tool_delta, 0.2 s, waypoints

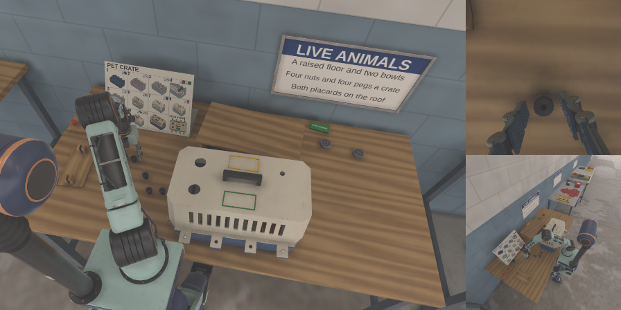R -388 1152 804, 0 100 1, 100 0 9, 47. Base. Camera 1192, 4 81 58, 100 -5 0

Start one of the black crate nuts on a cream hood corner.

R500500500500500500470
